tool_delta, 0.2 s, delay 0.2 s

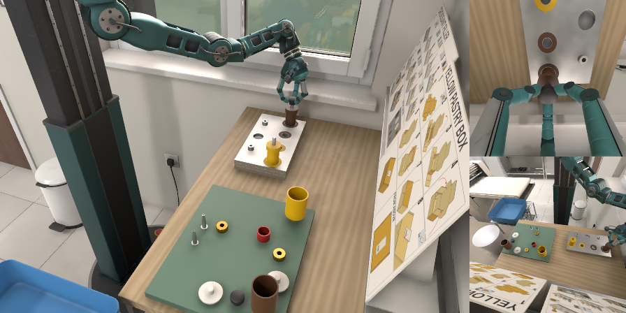R 209 659 1193, 2 100 0, -61 1 79, 25, tips 0 -21 151, 18 10 151, -18 11 151. Base. Camera 810, 0 61 79, 100 1 0

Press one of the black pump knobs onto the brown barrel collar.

R499499500499502500503t500535477i460475464m541475464 B500500500
